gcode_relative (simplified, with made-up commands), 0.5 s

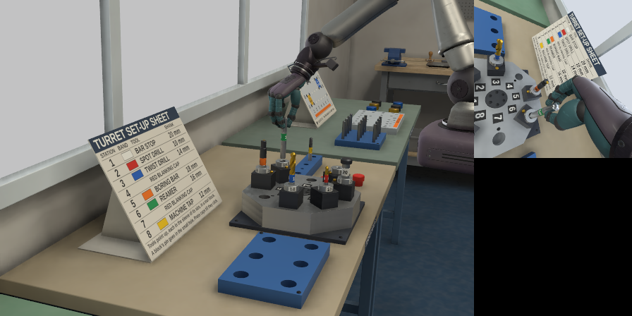R 509 168 232, 0 0 -100, 50 86 0, 8, tips 15 34 124, 24 57 125, 7 57 125, -10 43 56, -22 42 51. Base. Camera -185 1636 590, 48 -83 -27, -86 -50 2

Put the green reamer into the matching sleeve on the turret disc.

G91 G1 X-1.1 Y-0.1 Z-19.7 A0.0 B0.0 C0.0 S0.0
